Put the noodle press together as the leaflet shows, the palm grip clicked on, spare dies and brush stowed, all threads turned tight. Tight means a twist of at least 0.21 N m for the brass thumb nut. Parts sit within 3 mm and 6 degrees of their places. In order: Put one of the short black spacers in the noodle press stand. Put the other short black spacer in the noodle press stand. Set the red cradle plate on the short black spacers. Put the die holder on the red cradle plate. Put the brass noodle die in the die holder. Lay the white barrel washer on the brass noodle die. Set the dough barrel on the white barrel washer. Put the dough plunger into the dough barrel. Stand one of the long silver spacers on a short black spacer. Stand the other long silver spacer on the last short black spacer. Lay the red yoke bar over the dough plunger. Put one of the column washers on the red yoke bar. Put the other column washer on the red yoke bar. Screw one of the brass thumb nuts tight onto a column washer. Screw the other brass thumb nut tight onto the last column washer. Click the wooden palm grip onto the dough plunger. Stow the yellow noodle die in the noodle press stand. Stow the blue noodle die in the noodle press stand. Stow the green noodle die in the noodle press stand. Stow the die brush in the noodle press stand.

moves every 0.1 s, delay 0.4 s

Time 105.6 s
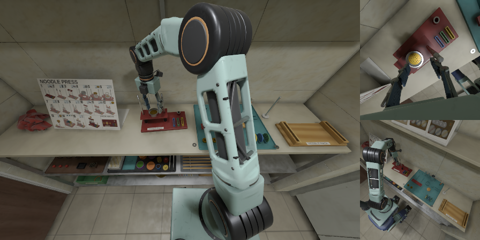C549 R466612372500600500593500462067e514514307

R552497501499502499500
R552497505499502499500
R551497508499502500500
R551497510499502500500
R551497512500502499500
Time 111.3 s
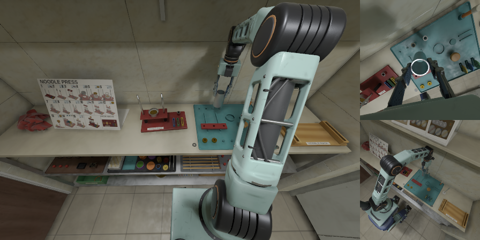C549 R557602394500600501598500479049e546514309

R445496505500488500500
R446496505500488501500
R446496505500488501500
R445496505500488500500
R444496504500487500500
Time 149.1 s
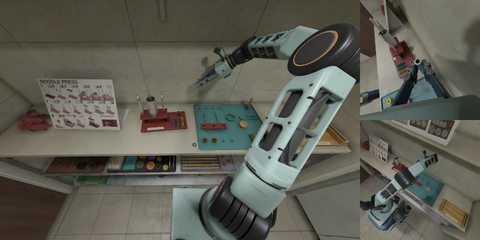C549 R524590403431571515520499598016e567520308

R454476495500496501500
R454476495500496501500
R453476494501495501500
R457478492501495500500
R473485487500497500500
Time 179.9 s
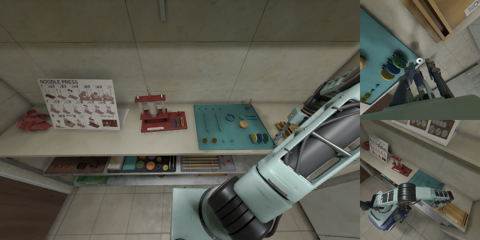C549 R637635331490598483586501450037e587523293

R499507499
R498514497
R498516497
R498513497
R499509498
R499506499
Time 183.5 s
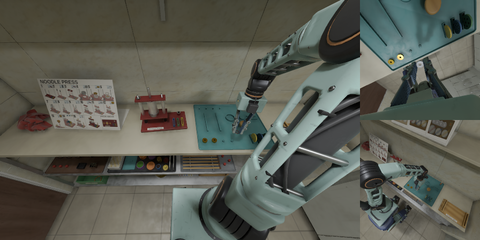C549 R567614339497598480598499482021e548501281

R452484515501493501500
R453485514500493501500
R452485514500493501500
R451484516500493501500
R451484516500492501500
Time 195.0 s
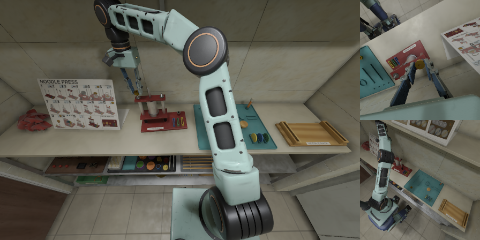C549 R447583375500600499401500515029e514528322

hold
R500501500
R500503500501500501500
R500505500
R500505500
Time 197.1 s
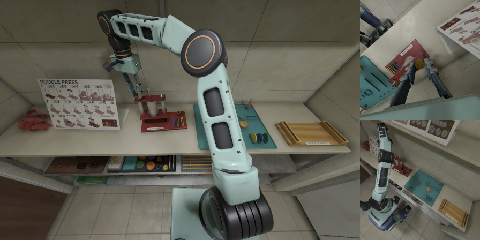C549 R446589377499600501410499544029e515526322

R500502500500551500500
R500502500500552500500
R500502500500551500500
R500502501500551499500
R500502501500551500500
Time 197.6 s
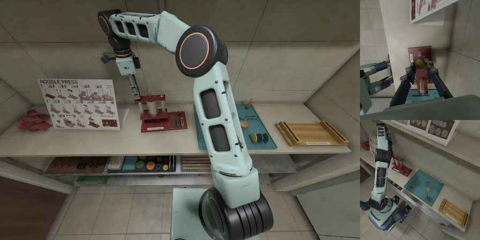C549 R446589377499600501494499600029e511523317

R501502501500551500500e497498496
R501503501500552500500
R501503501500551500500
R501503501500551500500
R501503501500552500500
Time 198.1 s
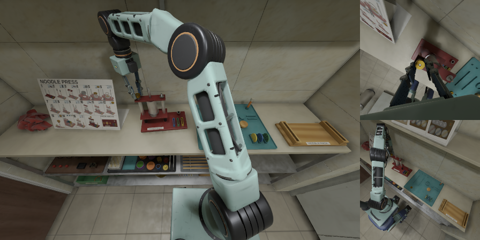C549 R446589376499600501572500569029e508521314

R501503501500551500500
R501503501500551500500
R501503501500552499500
R501503501500551499500
R502503501500551500500
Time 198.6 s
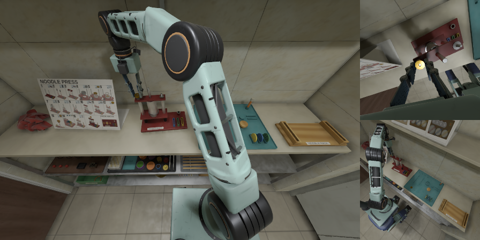C549 R446589376499600501598501479029e506520311

R502502501500551500500
R502502501500552499500e496499497
R502502501500551499500
R502503501500547499510
R502503500500530499509
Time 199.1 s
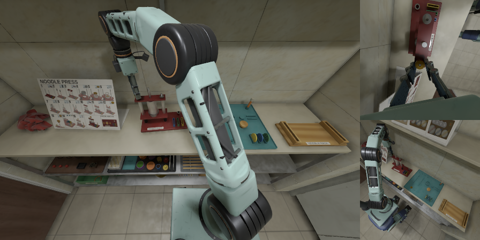C549 R446589376499600501539501408029e502519308

hold
R499499500500502500500
R499499500
hold
hold
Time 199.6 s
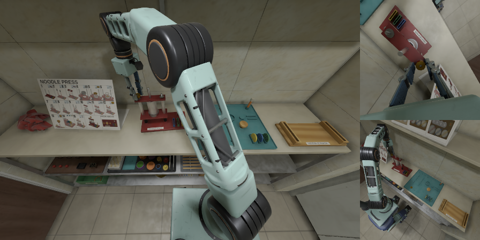C549 R446590377499600500458500409038e500519306

R500500500501478500500
R500500500500457500500
R500499500500450500500
R500499501500450500500
R500499500500449500500
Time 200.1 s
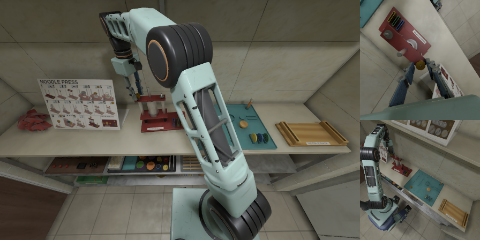C549 R446590377499600500460500408038e499519306

R500500500500449500500
R500500500500449500500
R500500500500449500500
R500501500500450499500
R500501500499450499500
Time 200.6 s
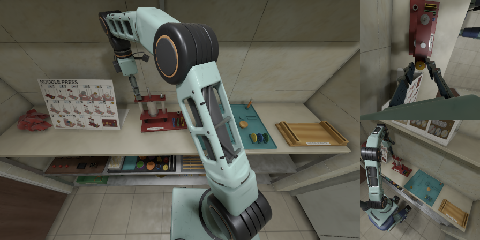C549 R446590377499600501552501415038e502519308

R500500500499450500500e508504509
R500500500500449500500
R501500500500450500500
R500500500500450500500
R500500500500450500500
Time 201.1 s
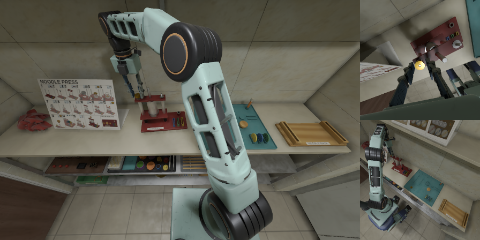C549 R446590377500600500600500495038e505520311

R499500499500450500500
R500500500500450500500
R500500500500450499500
R500500500500450499500
R499500500500449500500e507507509
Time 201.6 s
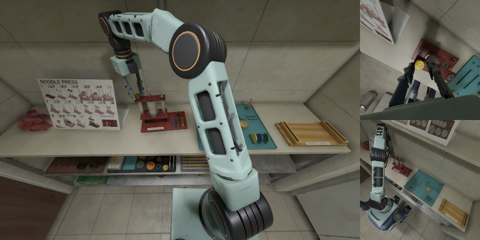C549 R446590376499600501561500579038e509522315

R500500501500449500500
R501500501500450500500
R500500499500450500500
R500500499500449499500
R500500500500450499500
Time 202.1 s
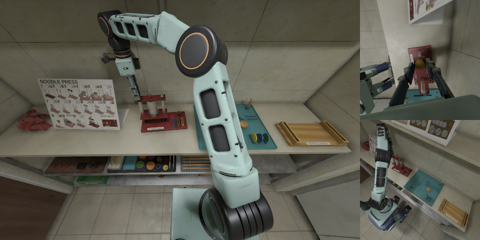C549 R446589377499600501460499592038e513525319

R499501501499454500500
R500500500500472500500
R500500500500490500500
hold
R500501500500500500485
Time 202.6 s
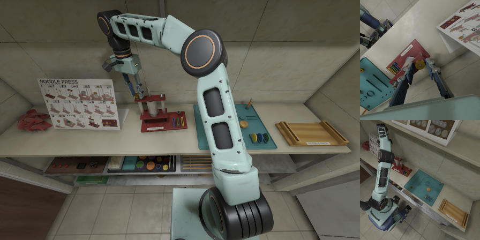C549 R446589377500600500403500522038e515527323

hold
hold
hold
hold
hold
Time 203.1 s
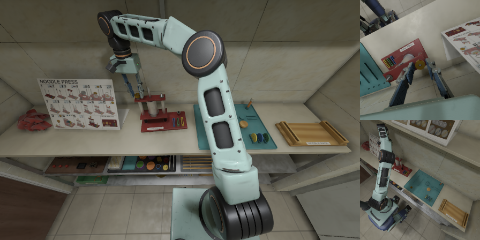C549 R446590376500600501401500513036e515527323

R501499500500504500493
R501500500500522500504
R501500500500541500500
R501500500500549500500e497496496
R501500500500550500500
R501500500500551500500
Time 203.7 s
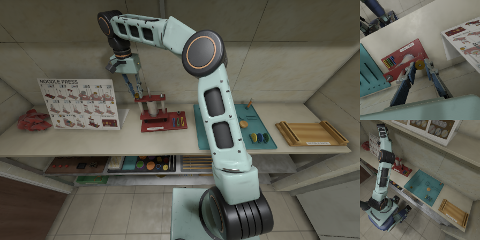C549 R446590376500600501402499520028e515527322

R501500500500551500500
R501500500500550499500
R501500500500551499500
R501500500500551500500
R501500500500550500500
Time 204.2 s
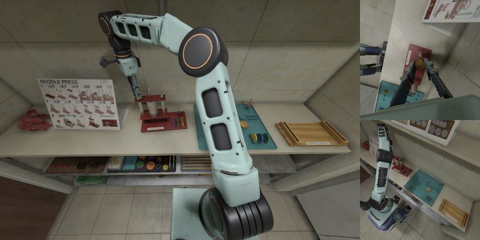C549 R446590376499600500449499586028e514525320

R501500500500550499500
R501500500500550499500e495498496
R501500500500551500500
R501500501500551500500
R501500501500551500500
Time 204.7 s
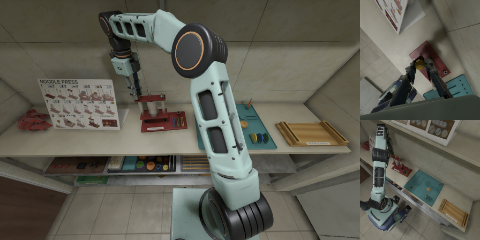C549 R446590376499600500542500591029e510522316

R501500501501550500500
R501500500501550499500
R501500501500551500500
R501500501500551500500
R501500501500550499500
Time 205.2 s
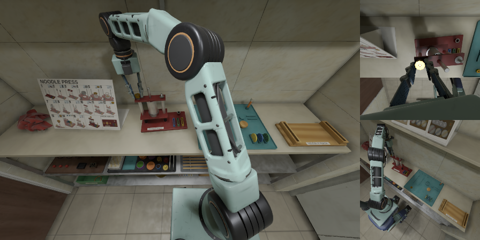C549 R446590376499600500600501508028e506521312

R501500501501551499500
R501500501501551499500
R501500501501550500500e497499496
R502500501500551500500
R502500501500550500500
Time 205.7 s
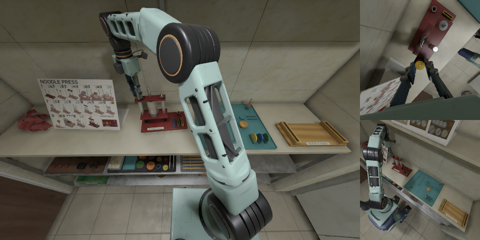C549 R446590376499600500570501429028e503520310

R501500500501547499510
R501500500501529499509
R501500501500510500500
R500500500
hold
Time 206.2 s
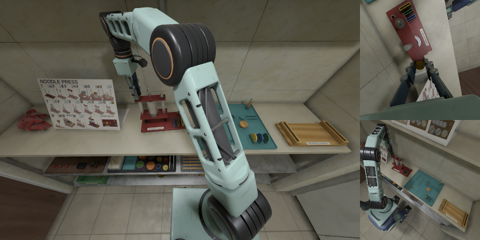C549 R446590376499600500473500404028e500519306

hold
hold
hold
R500500500500479499500
R500500500500457499500
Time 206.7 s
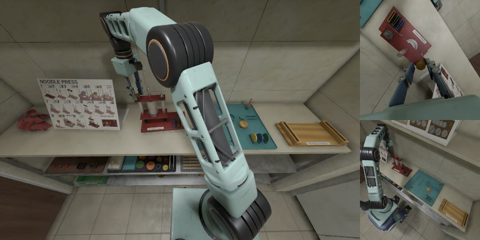C549 R446590377499600501456500410038e500519306

R500500500500449500500
R500500500500450500500
R499499500500450500500
R500500500499450500500
R500500500499450500500
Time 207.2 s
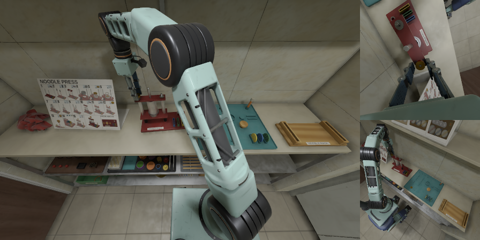C549 R446590376500600501497501400038e500519307

R500500501500450500500
R500500500500449500500
R500501499500449500500
R500501500500449500500e508503509
R500500500500450500500
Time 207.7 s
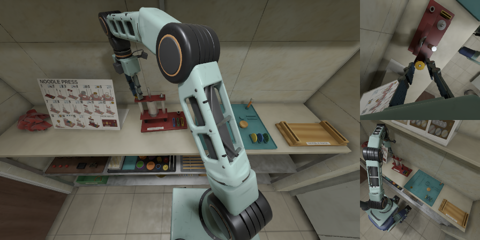C549 R446590377499600501586501448038e504520310

R501500501500450500500
R500500500500450499500
R500500500500450499500
R499500500499450500500
R500500500499450500500
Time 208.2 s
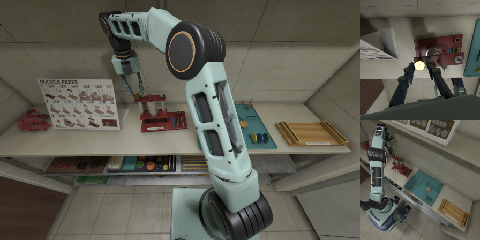C549 R446590377499600501595501532038e508521313

R500500500500450500500
R500500499500450500500
R500500500500450500500
R500500501500450500500e507506509
R500500500500449500500
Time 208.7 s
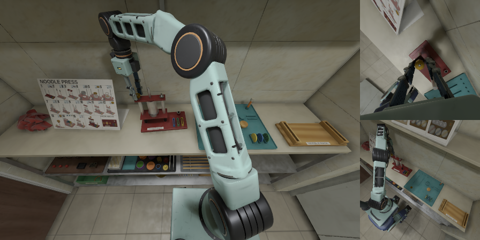C549 R446590377499600500527500596038e510523316

R500500500500449500500
R500500499500450500500
R500500500500451500500
R500500500500453500500
R500500500500471500500
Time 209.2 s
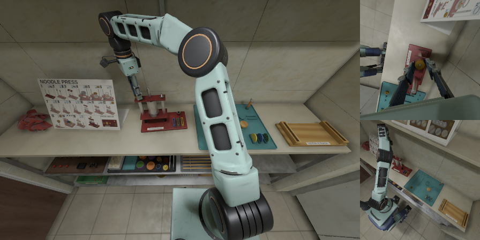C549 R446590376499600500436499576038e514525320

R500501500500490500500
hold
R500500500500500500485
hold
hold
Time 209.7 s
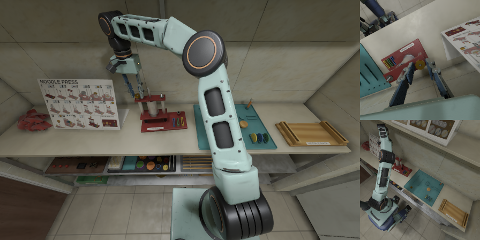C549 R446590376499600500401499513038e516528323

hold
hold
hold
R500500500500504500500
R501500500500522500500
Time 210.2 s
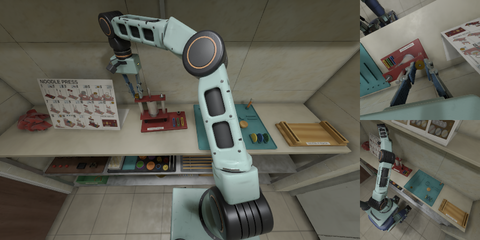C549 R446590376499600500401499513027e516528323

R501500500500541500500
R501500500500549499500e496496495
R500500500500551499500
R501500500500551500500
R501500500500551500500
R501500500500550499500
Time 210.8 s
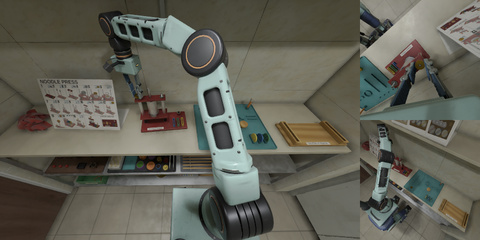C549 R446590377499600500415499552027e515526321

R501500500500550499500
R501500500500550500500
R501500500500551500500
R501500500500550500500e495498496
R501500501500550500500
